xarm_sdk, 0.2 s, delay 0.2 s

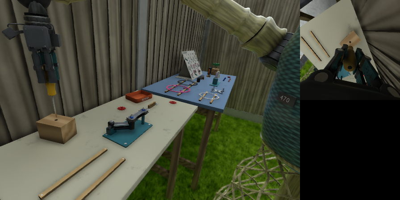R 932 -78 234, 0 -1 -100, 27 -96 0, 24. Camera 609 415 369, -2 -93 -38, -100 0 6
arm.set_servo_cartesian([932.3, -78.2, 234.1, 179.8, 0.4, 15.4])
arm.set_gripper_position(184)

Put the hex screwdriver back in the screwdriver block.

arm.set_servo_cartesian([934.7, -77.5, 218.6, 179.8, 0.3, 15.4])
arm.set_gripper_position(116)
